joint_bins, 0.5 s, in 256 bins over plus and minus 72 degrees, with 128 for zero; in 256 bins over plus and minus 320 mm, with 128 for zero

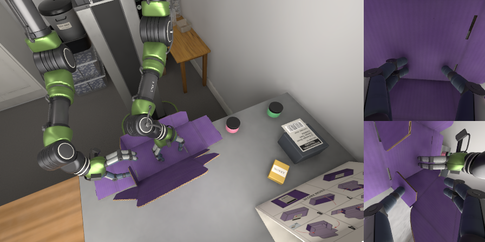R joints 10 6 76 23 -75 -107, 522 -133 102, 11 87 -49, -19 50 84, 79, tips 0 -49 146, 12 47 147, -12 47 147. L joints -34 19 54 -35 -92 -48, 497 23 20, 13 -2 -99, -2 100 -2, 67, tips 0 44 145, 12 -42 146, -12 -40 146. Torso joints 725. Base. Camera 847 -5 753, -54 15 -83, 38 92 -8

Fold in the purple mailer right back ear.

107 126 127 106 141 178 158 128 128 128 128 128 128 128 128 128 128 128 128 128 128 128 106 128 128 128 128 128 128 128 128 128 128 128 128 128
